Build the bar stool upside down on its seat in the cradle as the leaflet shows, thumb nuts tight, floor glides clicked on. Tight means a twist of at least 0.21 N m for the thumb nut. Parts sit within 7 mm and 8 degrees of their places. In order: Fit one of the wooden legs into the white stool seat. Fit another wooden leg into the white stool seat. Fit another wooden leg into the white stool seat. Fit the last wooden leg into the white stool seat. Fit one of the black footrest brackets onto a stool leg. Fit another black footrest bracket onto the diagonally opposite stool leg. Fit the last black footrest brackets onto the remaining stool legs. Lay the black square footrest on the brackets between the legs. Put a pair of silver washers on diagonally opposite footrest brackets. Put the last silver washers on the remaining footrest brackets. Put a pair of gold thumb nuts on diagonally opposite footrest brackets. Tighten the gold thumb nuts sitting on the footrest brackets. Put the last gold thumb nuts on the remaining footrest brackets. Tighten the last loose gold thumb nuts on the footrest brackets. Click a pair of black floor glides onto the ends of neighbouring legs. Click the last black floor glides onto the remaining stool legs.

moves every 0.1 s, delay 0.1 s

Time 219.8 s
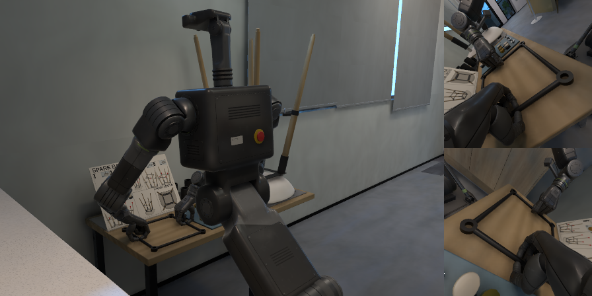C512 R459681667500600500425500434003t517532607i519556608m507543574r490541566l479539559e536603651 L413681626500600500425500434000t518463604i519442606m506457567r490459560l479460554e413601547

Rt502520488i504482487 Li504517488m500499498r500499498l500499498
Rt503522486i505480485m500500497r500500497l501500497
Rt503522487i505479485m500500497r500500497 Lm500499498r499499498
Rm500500497r500500497l501501498
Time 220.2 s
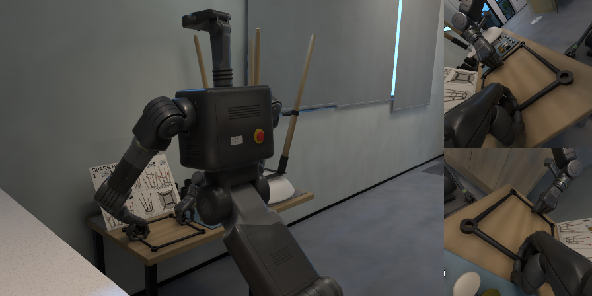C512 R459681667500600500425500434000t518535605i519555607m507544571r490540563l479539557e536603651 L413681626500600500424501434000t518463604i519442606m506456564r490458557l478459552e413601547

Rm500500497r500500497l500500498
Rm500500497r500500497l500500498
hold
R501499499i505479484m500500497r500501497l500501498 L500499500
